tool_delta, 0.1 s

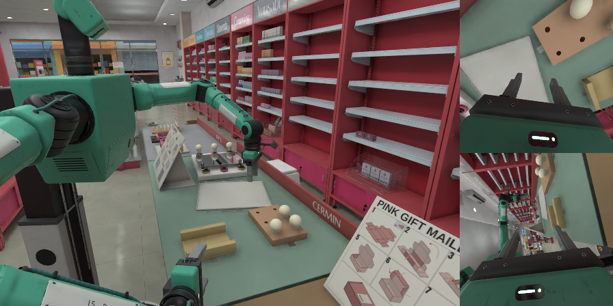R -72 435 523, 18 16 97, 1 99 -16, 74. L 90 459 1106, 1 100 0, -39 0 -92, 60. Base. Camera 618, -1 30 95, 100 2 0

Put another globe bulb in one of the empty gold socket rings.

R500500500500500500500 L549523505499500499500 B500500500
